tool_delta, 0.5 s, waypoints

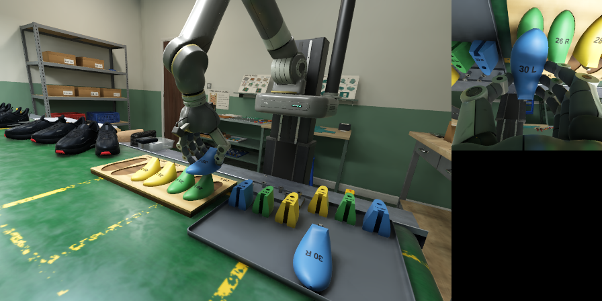R -42 187 619, 20 93 32, -85 1 53, 51, tips 0 -38 175, 30 41 178, 0 36 178, -30 30 178. Base. Camera 317, 2 26 97, 100 -7 0

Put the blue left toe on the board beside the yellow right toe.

R516698492499500500485t500529491i500483497m500483496r500483495 B500500500
